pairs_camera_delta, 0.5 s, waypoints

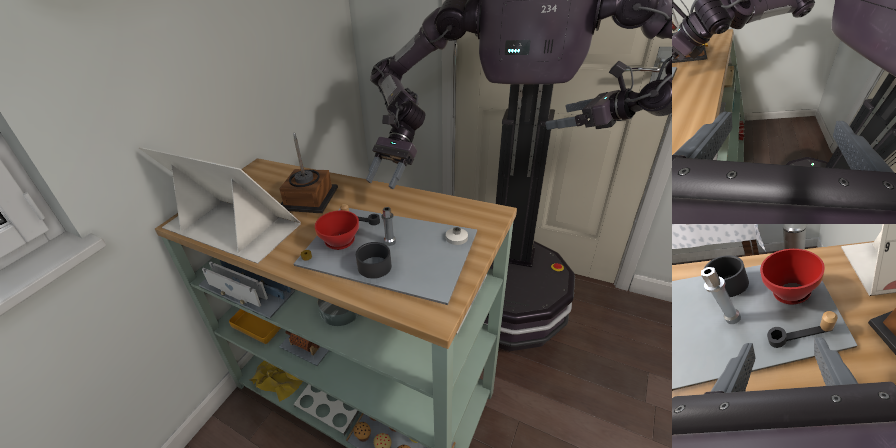R 126 -120 1159, -41 90 -13, -78 -28 55, 64. L 582 -279 1074, -60 -2 80, 70 -50 51, 110. Base. Camera 1574, -15 -80 -58

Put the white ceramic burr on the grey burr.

R: position x=+149 y=+81 z=-91 rotation rx=-3.6 ry=-13.0 rz=-10.7 grip=+3 | L: position x=+1 y=+0 z=+0 | base forward=+0 left=+0 turn_left=+0.0
